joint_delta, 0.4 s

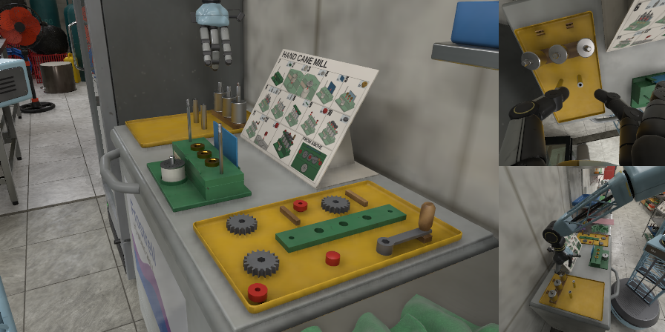R joints -1 48 -37 86 28 59 110, 739 -299 1080, -7 -3 -100, -88 -46 7, 45, tips 0 -35 176, 30 125 157, 0 33 178, -30 124 157. Torso joints 630. Base. Camera -492 -784 1286, 88 26 -39, 29 -96 0

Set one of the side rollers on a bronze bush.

R518590538304483577476499t500500500i500500500m500500500r500500500 B500500500
